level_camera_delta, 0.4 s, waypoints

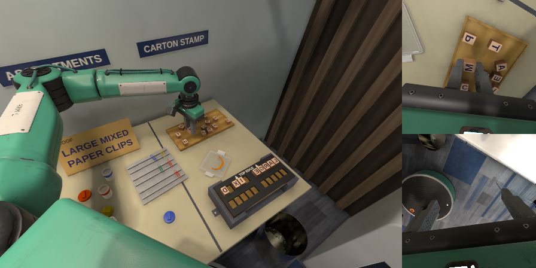R 600 248 -4, 0 100 0, 93 0 -37, 110. L -43 486 509, 0 100 0, -70 0 72, 21. Base. Head 22 45. Camera 555, 0 71 70, 100 0 0

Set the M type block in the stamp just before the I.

R500500500500500500500 L542467450500422500479 B500500500 E499500
